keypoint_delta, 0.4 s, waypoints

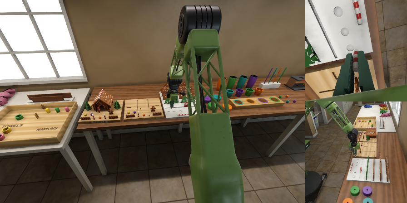R 147 680 847, 1 100 0, 11 0 -99, 10. Base. Camera 757, 0 60 80, 100 0 0

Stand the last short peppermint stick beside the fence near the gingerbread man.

R358496470499500496498500505 B500500500
